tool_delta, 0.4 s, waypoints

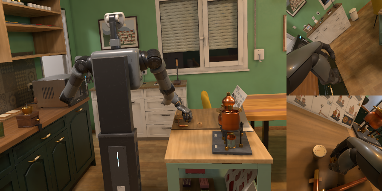R 309 655 2103, 5 100 7, 76 0 -65, 17, tips 16 30 123, 25 63 125, 6 65 124, -13 41 62. L -457 296 2175, 0 100 0, -22 0 -98, 17, tips 17 -23 108, 26 -69 109, 6 -44 75, -13 -40 67. Base. Camera 1464, -2 20 98, 100 8 0

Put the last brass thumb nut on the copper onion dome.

R502500482500500497485t502512497i499493498m500495498r500501496 L500500500500500500500t500501500i500500500m500500500r500500499 B500500500
